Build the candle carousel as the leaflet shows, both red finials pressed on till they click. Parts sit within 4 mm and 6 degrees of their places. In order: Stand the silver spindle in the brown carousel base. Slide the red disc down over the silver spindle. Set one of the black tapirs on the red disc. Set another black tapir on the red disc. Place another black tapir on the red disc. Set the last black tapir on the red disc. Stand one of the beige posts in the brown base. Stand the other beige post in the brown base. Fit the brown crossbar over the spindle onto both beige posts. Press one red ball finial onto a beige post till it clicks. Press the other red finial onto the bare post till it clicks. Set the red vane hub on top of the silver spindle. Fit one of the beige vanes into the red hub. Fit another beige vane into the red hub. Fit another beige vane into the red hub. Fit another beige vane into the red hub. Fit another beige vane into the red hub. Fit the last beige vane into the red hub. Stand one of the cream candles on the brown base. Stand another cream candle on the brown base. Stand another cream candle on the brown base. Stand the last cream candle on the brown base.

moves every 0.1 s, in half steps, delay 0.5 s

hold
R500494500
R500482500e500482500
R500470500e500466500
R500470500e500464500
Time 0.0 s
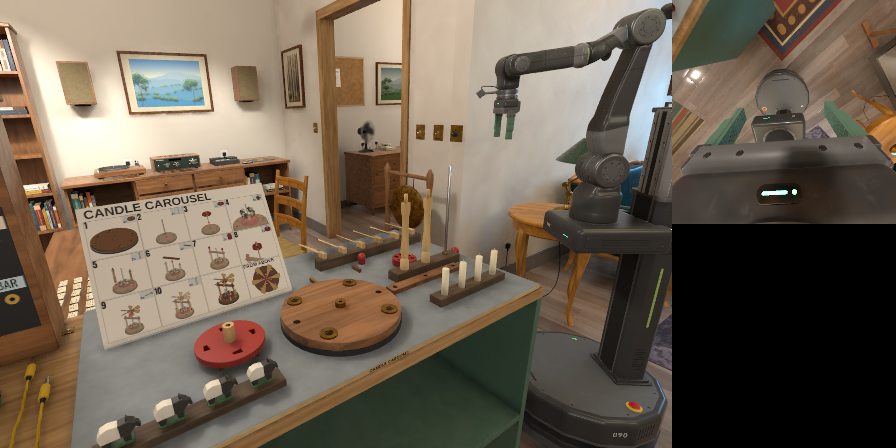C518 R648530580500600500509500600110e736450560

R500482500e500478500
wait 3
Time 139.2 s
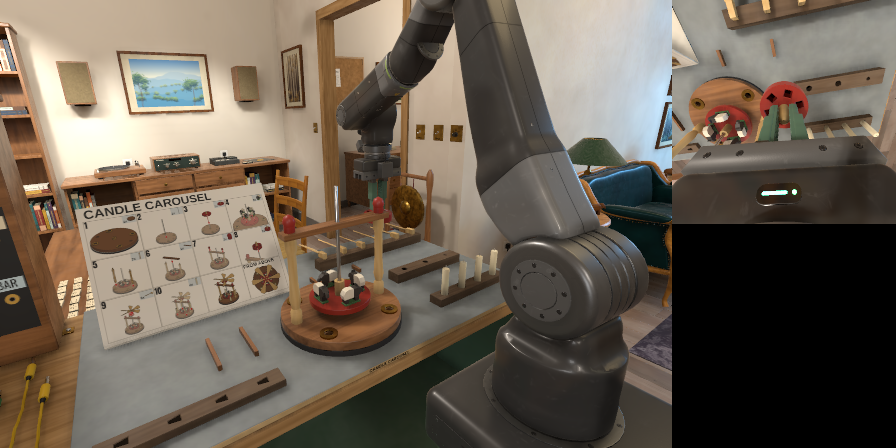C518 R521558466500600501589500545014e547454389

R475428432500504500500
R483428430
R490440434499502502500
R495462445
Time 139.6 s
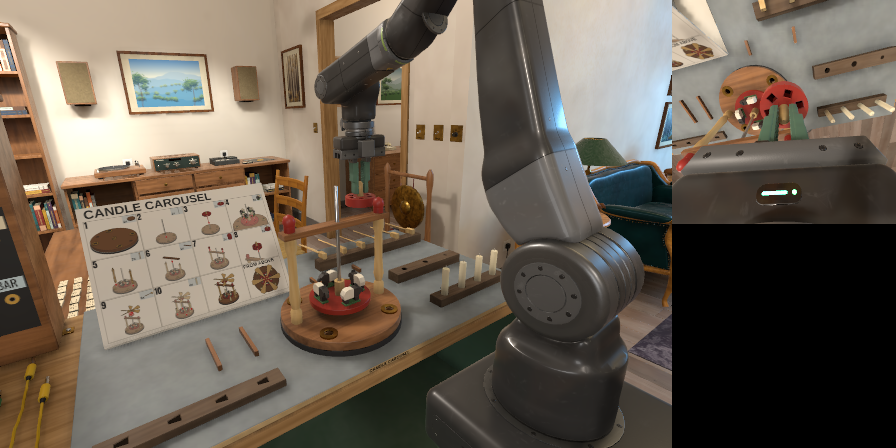C518 R510543453500600500592500540014e549449376

R497482463
R499494483
hold
hold
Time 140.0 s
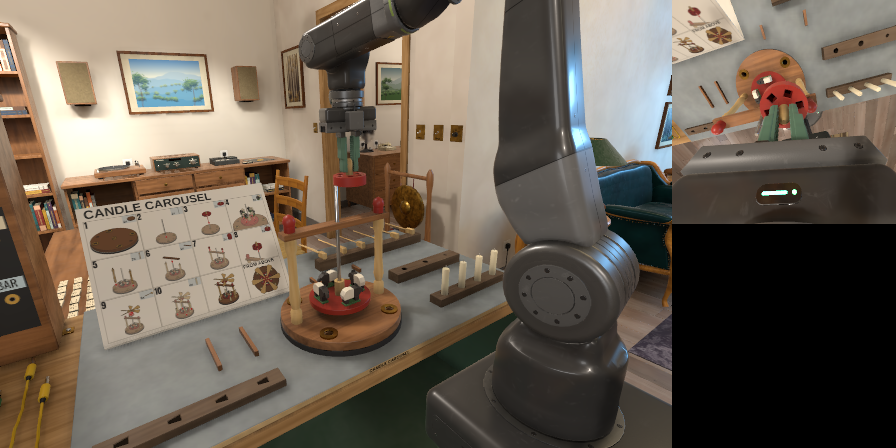C518 R506528438500600501593500537014e556445363

hold
hold
hold
R502500501
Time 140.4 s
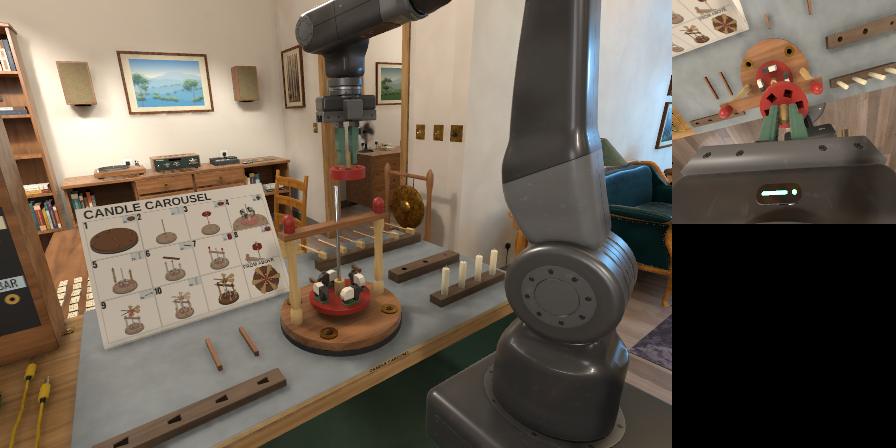C518 R505526433500600500593500537014e558444360

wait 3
R488498478
R475498461500502500500
R473498457
R478502464
R487506480
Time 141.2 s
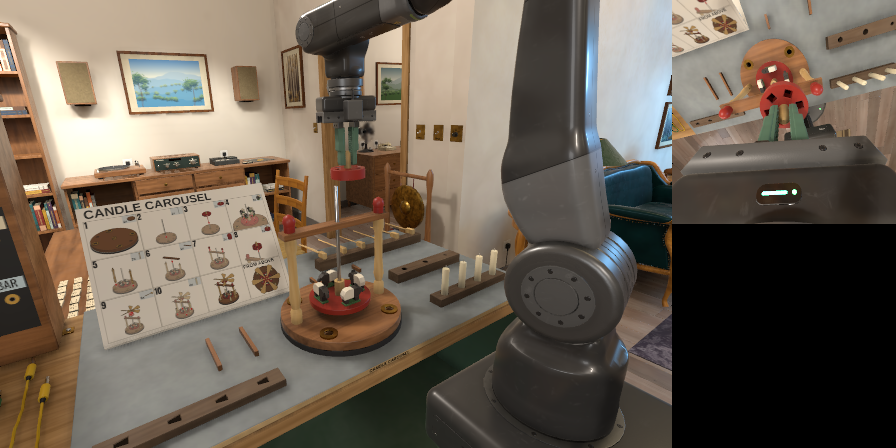C518 R505526433500600500593500537014e558444360

R495508492
R499512497
R501514498
R503514499
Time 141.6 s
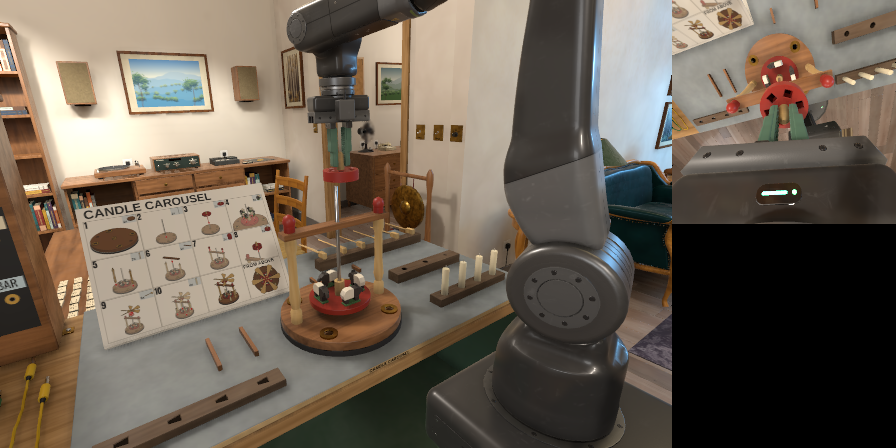C518 R500526426500600500593500537014e559444357

R503516499
R501518498
R500518500
R501512498
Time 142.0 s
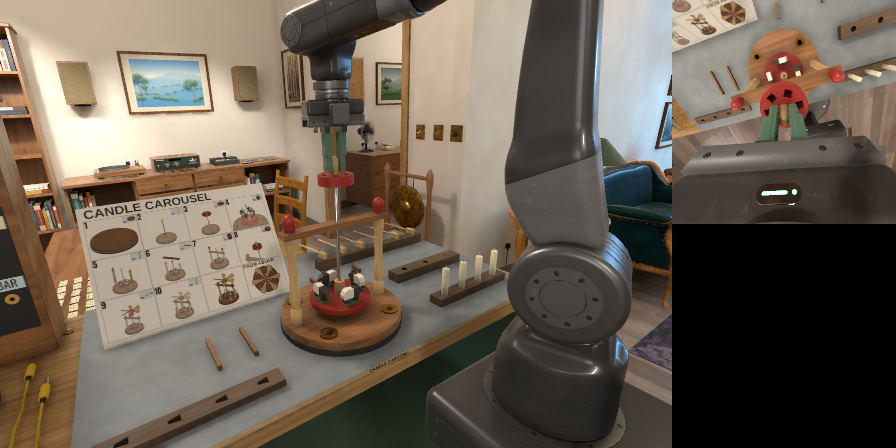C518 R499529424500600500593500536014e558444358

hold
hold
R502498501
R502498501500500500516
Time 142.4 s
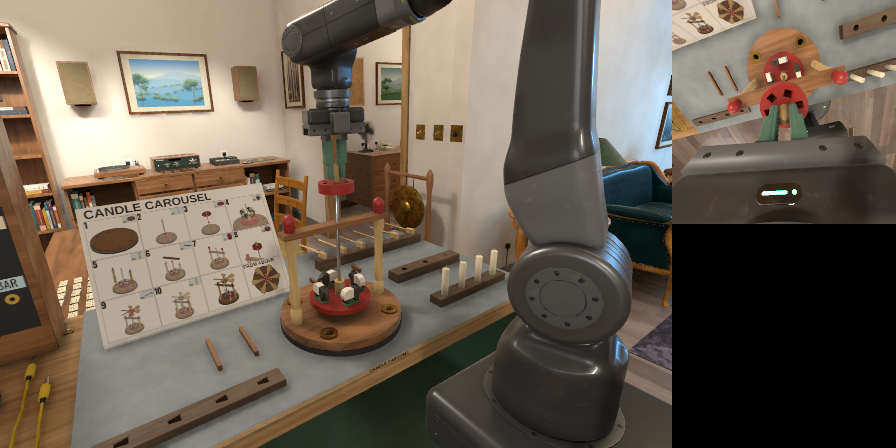C518 R499533424500600500593500537014e557444358

hold
hold
hold
R501496498
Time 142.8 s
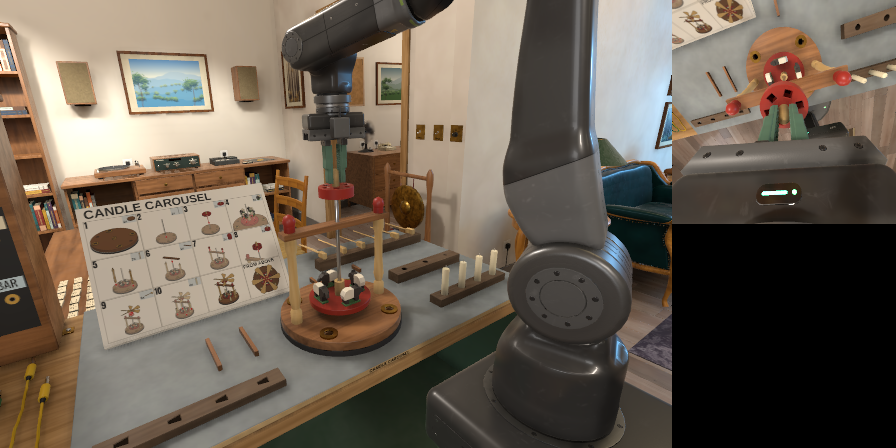C518 R499534424500600500593500537014e557444358

R501478498
R500460500
R498466511
R494482525
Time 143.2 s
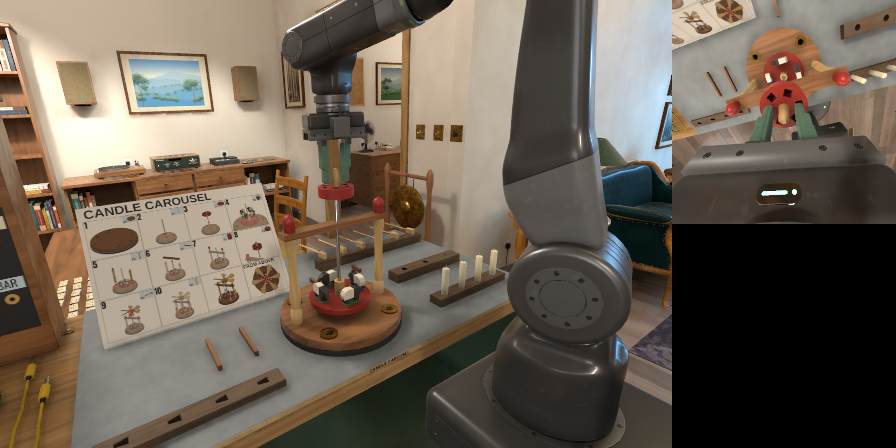C518 R499534424500600500593500537030e557444359

R491508548
R489530569500498500500
R490550579503496499500
R492560580504496500500
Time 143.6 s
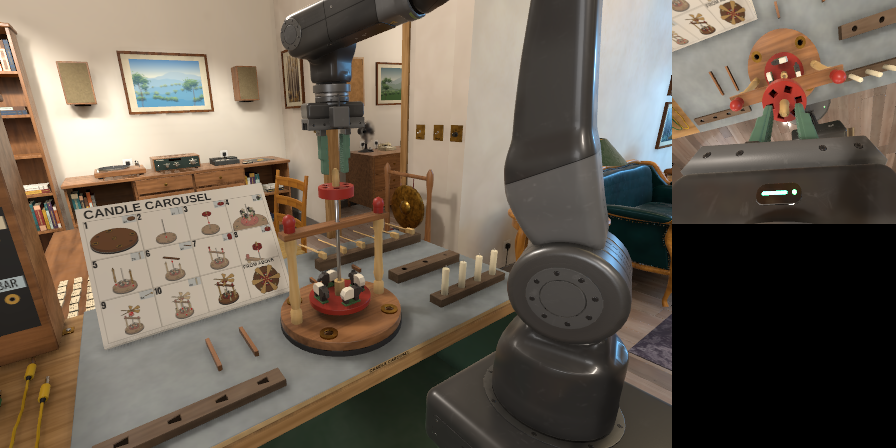C518 R499527425500600500593500537030e558444358

R493566574503494502500
R494568572503492502500
R494572569506490502500
R492574568506490502500
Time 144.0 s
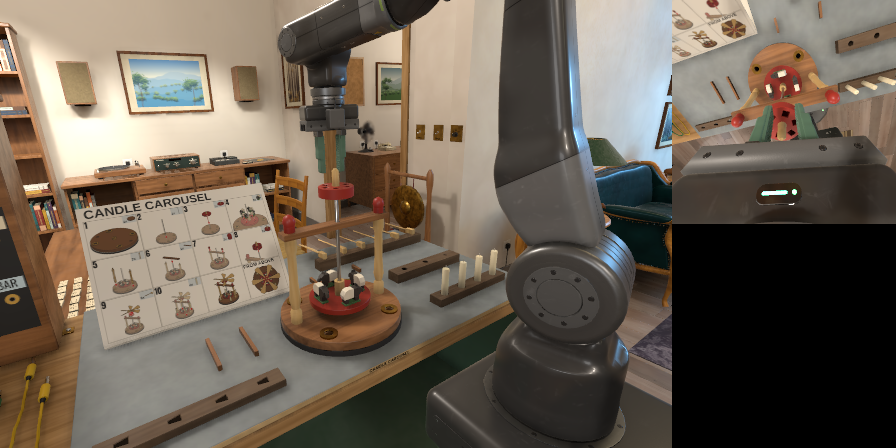C518 R496533439500600500593500538030e549447368

R492574566505490503500
R490574565505492503500
R489574562505492503500
R489574562505492503500
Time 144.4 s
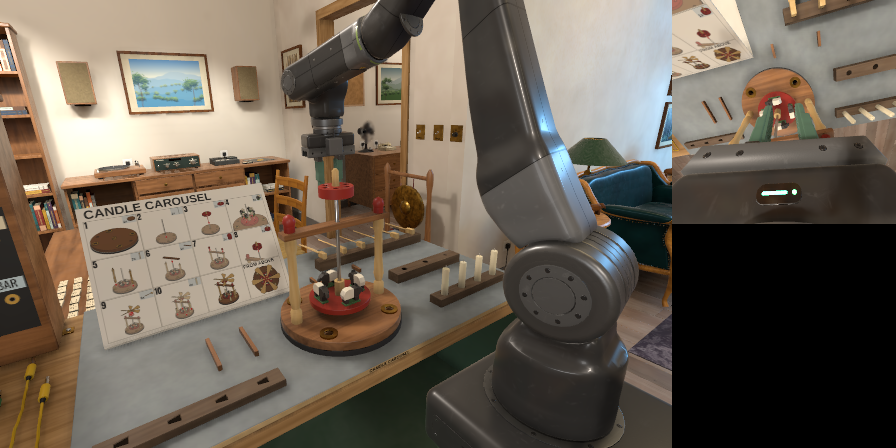C518 R495549455499600503590500543030e540453381

R488576564505494503500
R486576562504494500500
R485574561504496500500
R485568557503498502500
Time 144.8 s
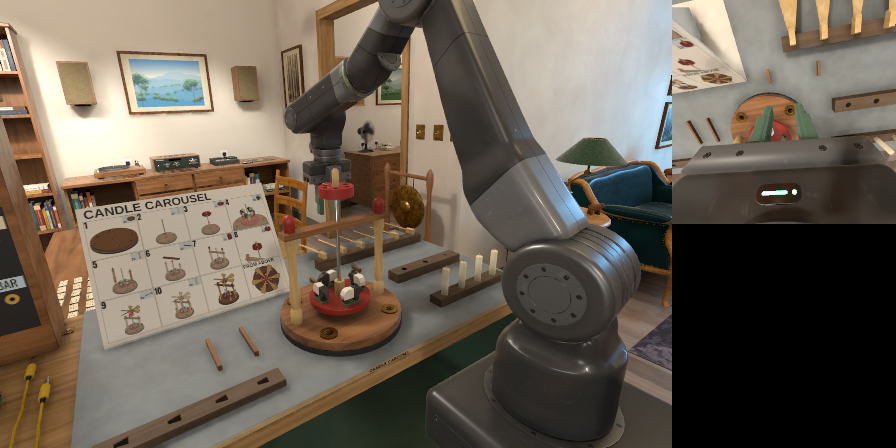C518 R492566470497600505587500549030e532462395

R489554547
R493538533
R496518517
hold
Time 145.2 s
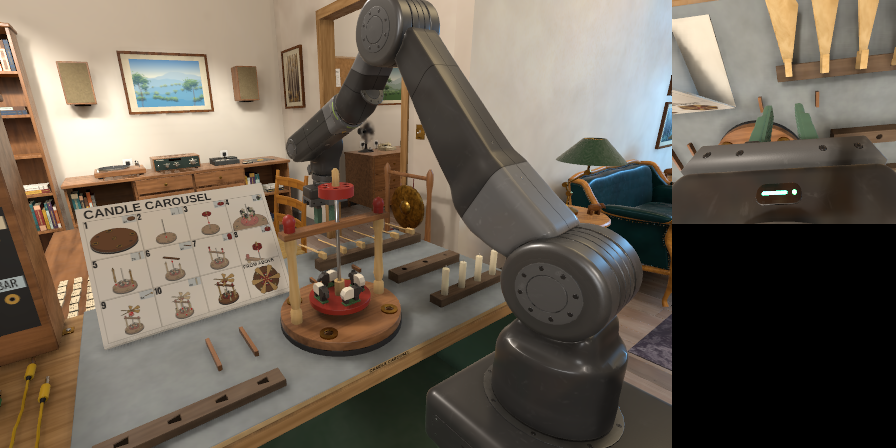C518 R489583484496600508585499553030e525475409

R501496498
hold
R501500498
R498514499502498501500
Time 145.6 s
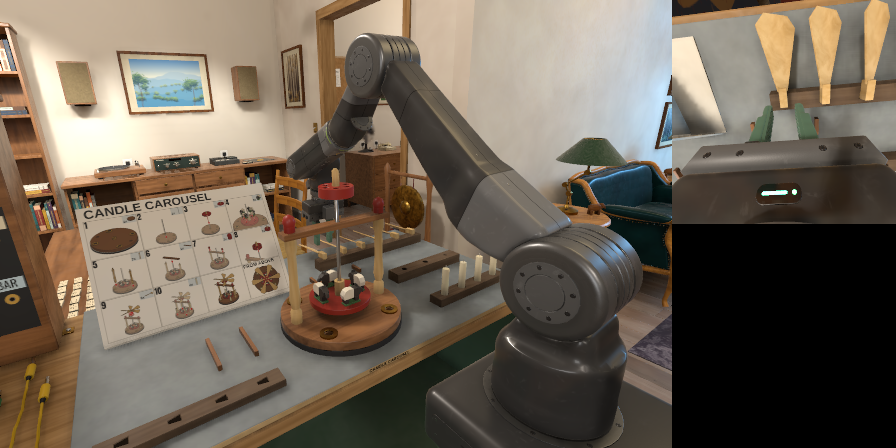C518 R487592492495600508585500553030e521483416

R497530501503496502500
R497536501
R499536502
R500526500
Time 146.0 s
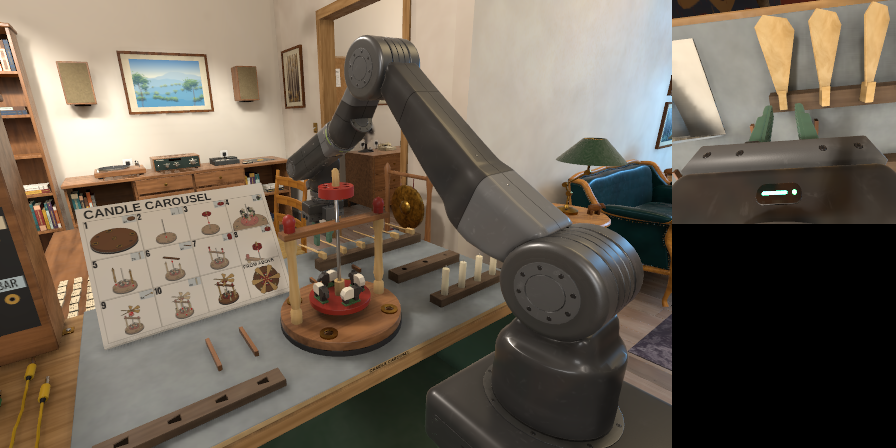C518 R487592492495599509585500553030e521483416

R500516500500500500470
R501508498
hold
R501498498
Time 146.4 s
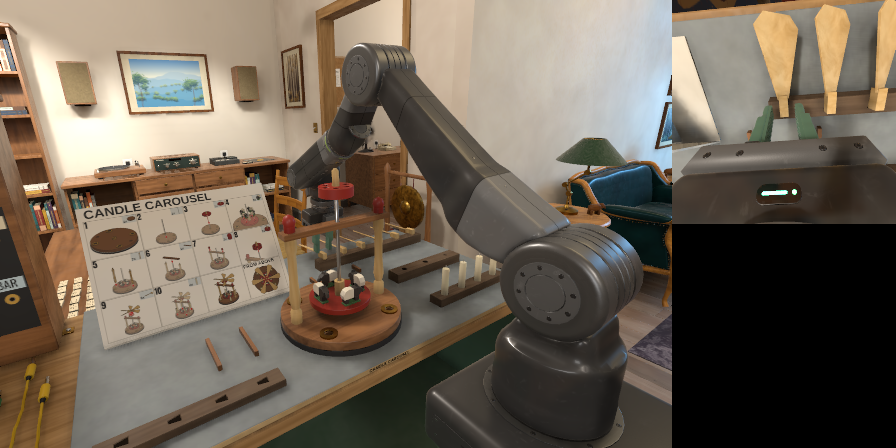C518 R486599493494599510584500555030e520487418

hold
hold
R500496500
R500486500
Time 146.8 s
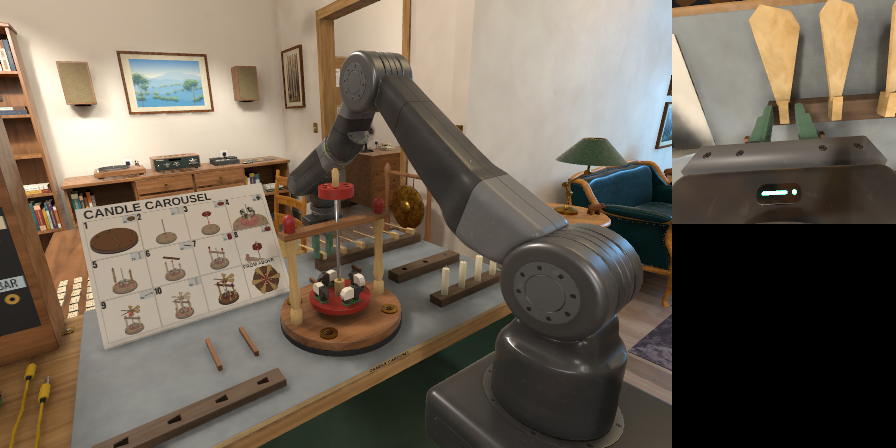C518 R486602493494599510584500555013e519488419

R500474500
R500464500
R500458500502498501500
R499438494500490500500
R498414489500482500500
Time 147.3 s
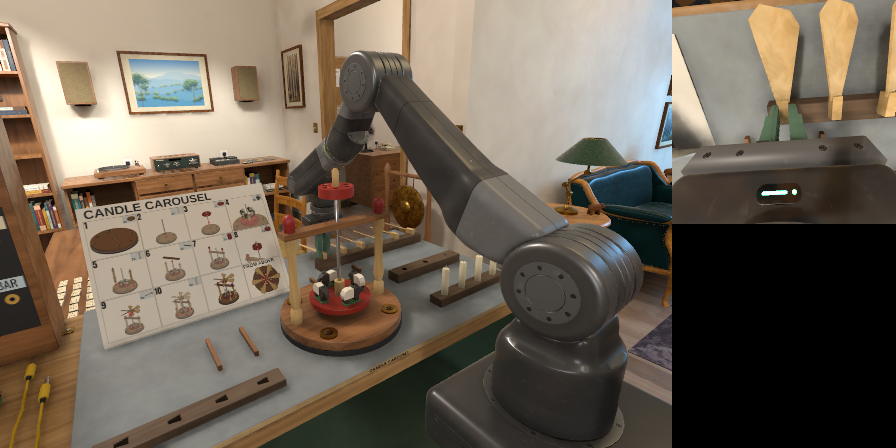C518 R486601493494599509584500555012e519488419

R500400478500474500500
R499396468500468500500
R498398458499458502500
R499400450499450502500
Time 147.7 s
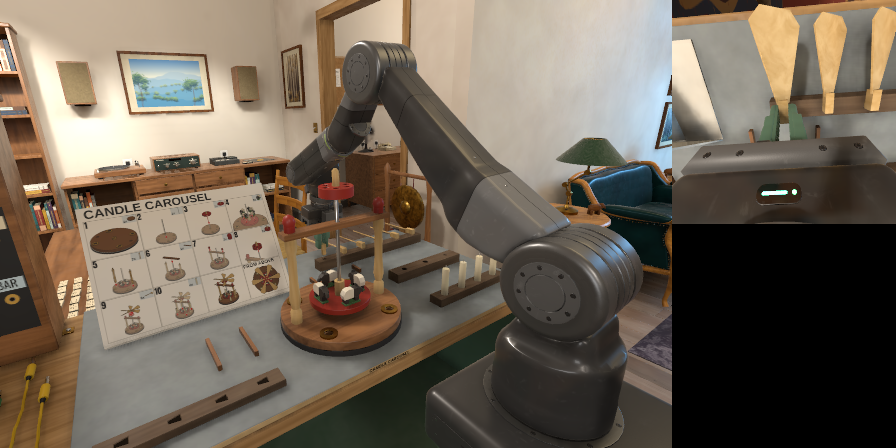C518 R486591493494599510582500558012e521483416

R499404442500440500500
R499410435500432500500
R500418433500428500500
R500424433499424502500
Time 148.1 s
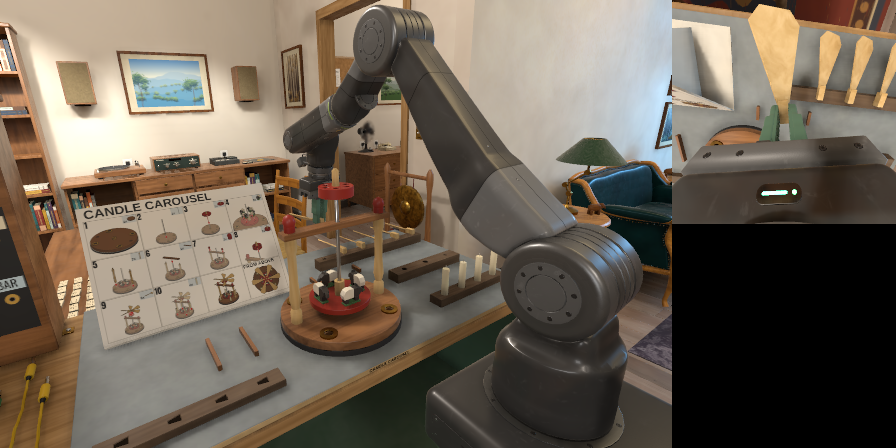C518 R485569487491599508565500576012e527471406

R501432432499422502500
R502438433499424502500
R505442432500424500500
R504446429500422500500
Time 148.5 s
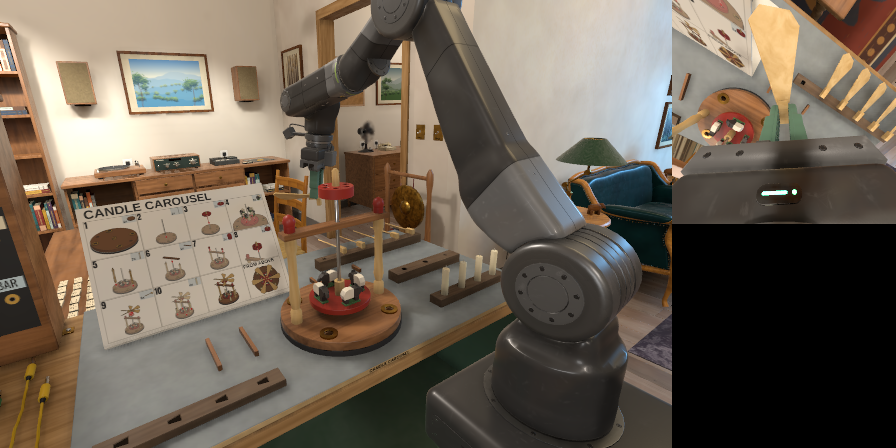C518 R484549473488599503520499598012e533461394

R504450427497422501500
R506452423497424501500
R509454415500424500500
R512456406500424500500
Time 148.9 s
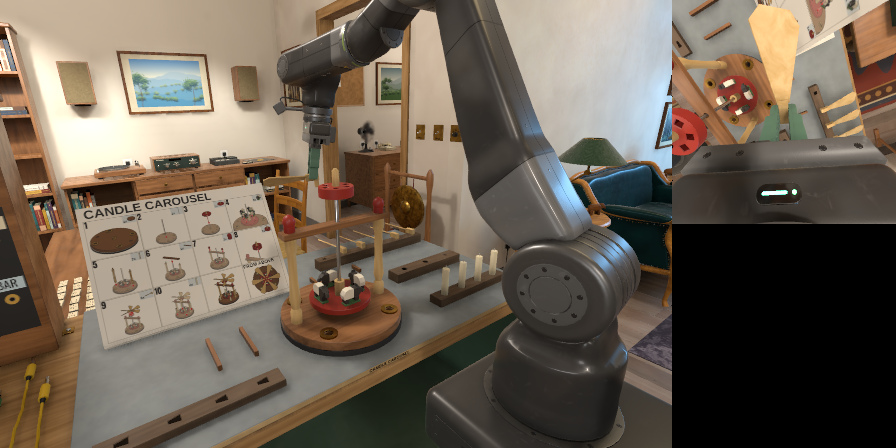C518 R485535459487599495462500593012e539454384

R519468399497428501500
R527482398497436501500
R539504413498448499500
R550522432498460499500
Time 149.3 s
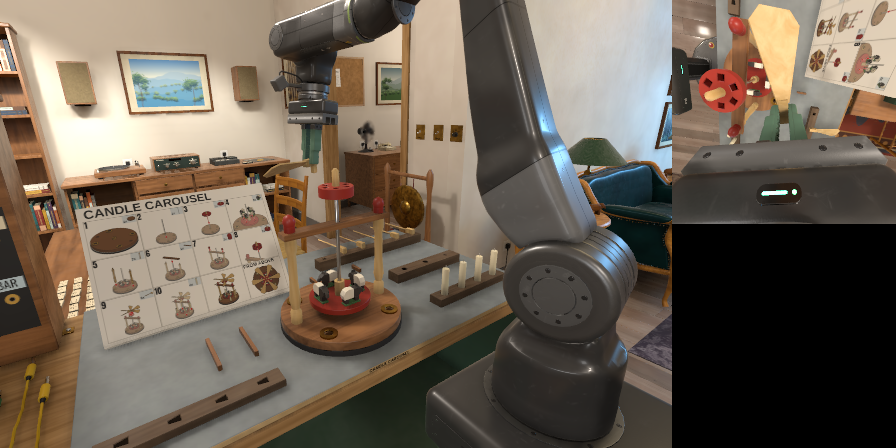C518 R486525442492599489417500556012e544450374

R550530463499472502500
R544528487499482502500
R526518500
R509506501501498498500
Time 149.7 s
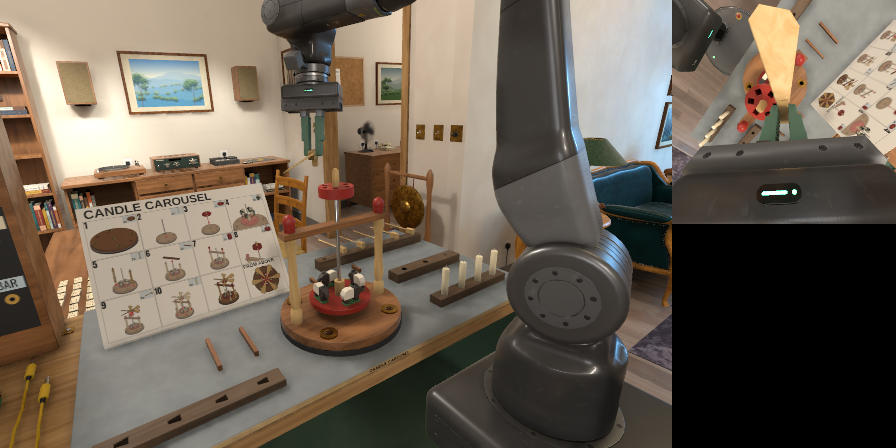C518 R491521421499599486401500510012e553445361

hold
R500498500500500500500
R500500500
R500506500
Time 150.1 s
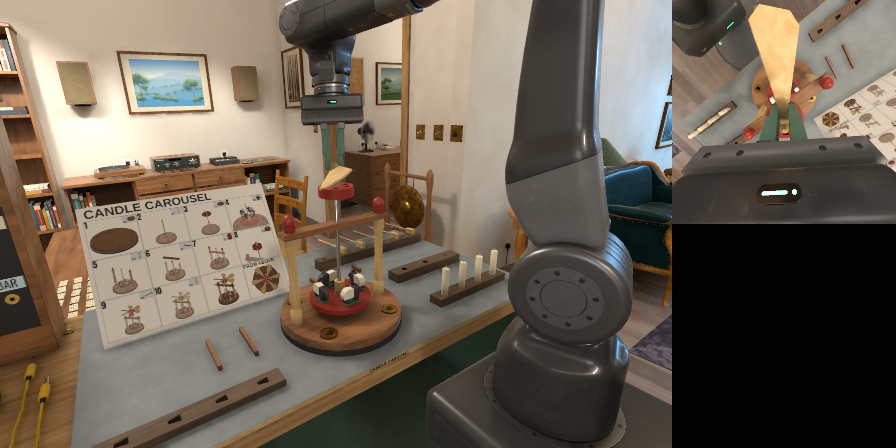C518 R500527416500599485400499495012e559444357

R498510499503502499500
R497512501
R500514500
R503516499
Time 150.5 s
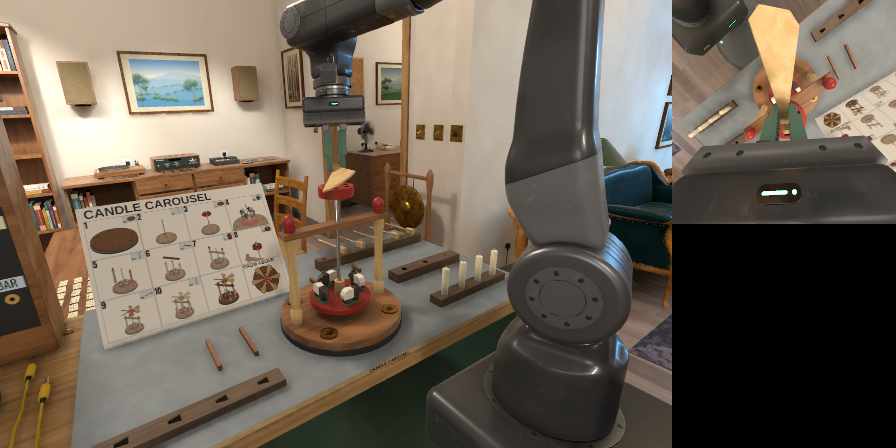C518 R500527416501599485400500495012e558444357

R501516498
R501520498
R500522500
R502514501
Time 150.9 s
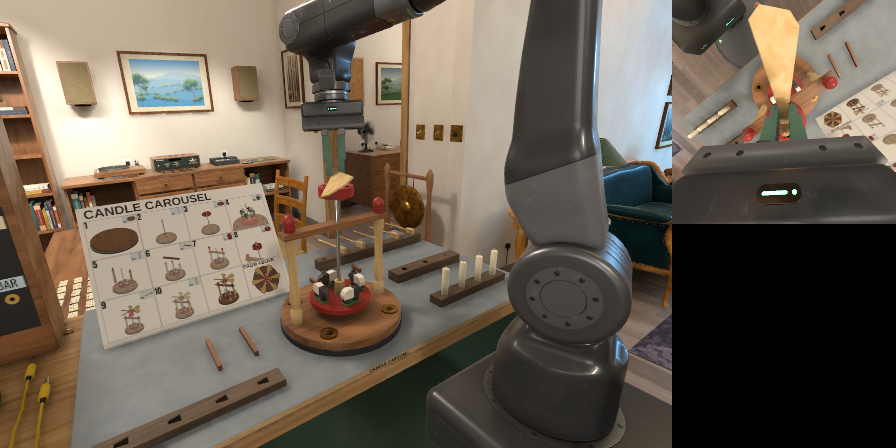C518 R499530416501599486400500496012e558444358

hold
hold
R501500498
R501500498500500500510
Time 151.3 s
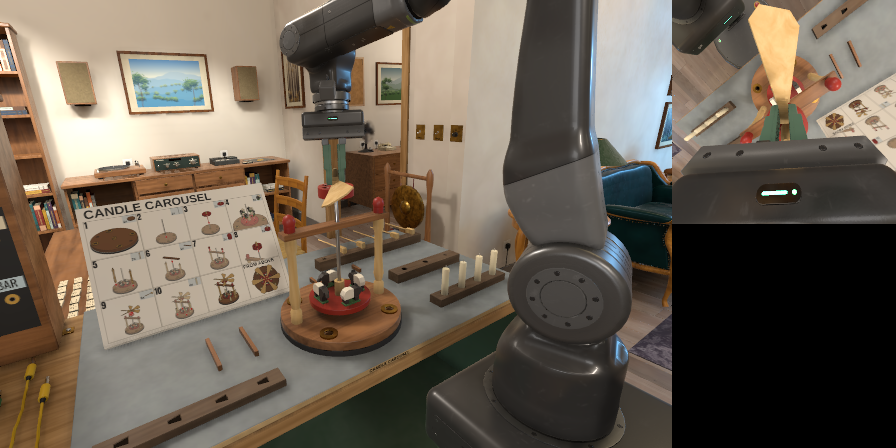C518 R499534416501599486400500496012e556444359

R501500498500500500507
hold
hold
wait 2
R502496501
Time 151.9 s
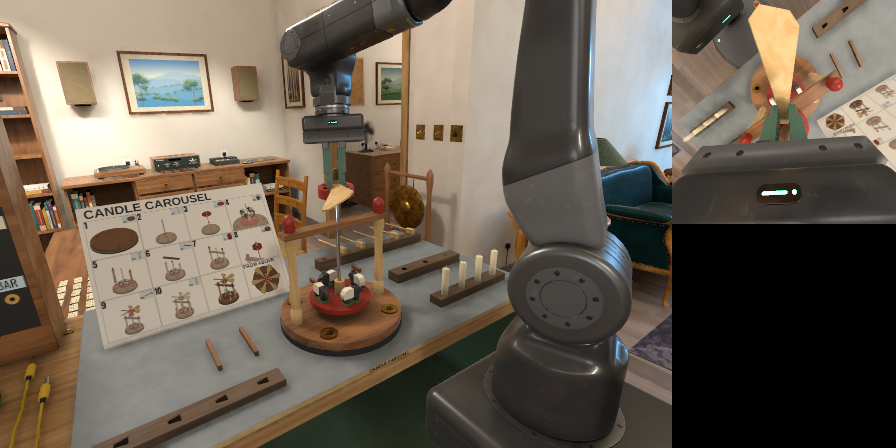C518 R499535416501599486400500496012e556444359

R502476504
R501454510500502500500
R504444524500512500500
R507452542502522501500
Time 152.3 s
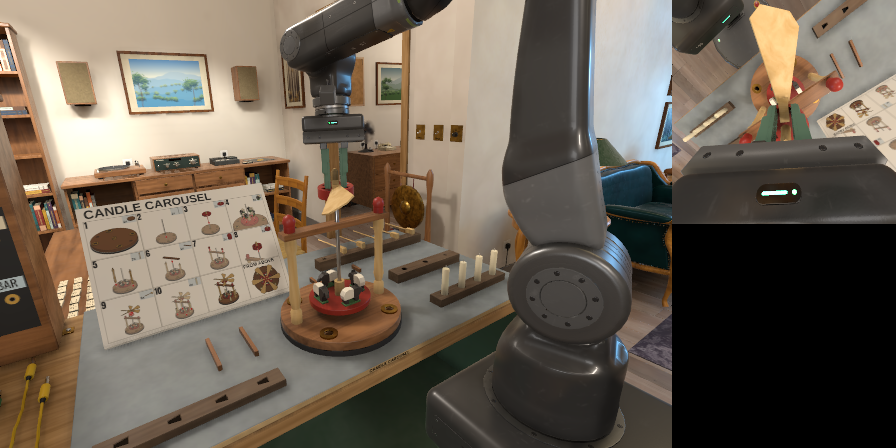C518 R499535416501599486400500496019e556444359

R510478563503530499500
R509508579503538499500
R506538587503550499500
R506556584506560499503
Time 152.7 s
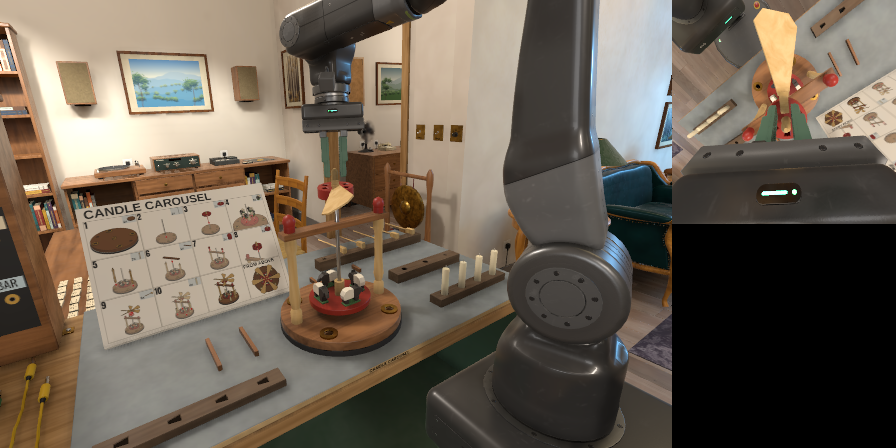C518 R499527419500599486400500500019e557444359

R505564579507568497500
R503564570507572497505
R503562563505574496500
R502560556506574494500
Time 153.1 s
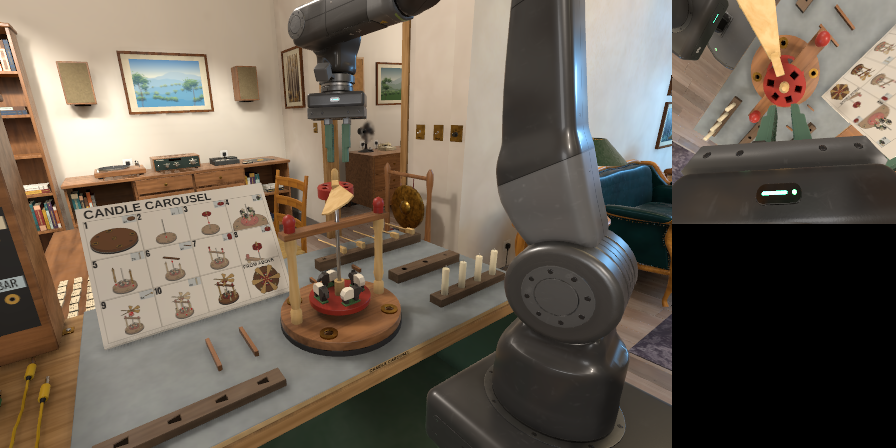C518 R501527435497599489404500529019e553446367

R502558553506574494500
R501558550503574495504
R501558550502574494500
R501558550502576494500
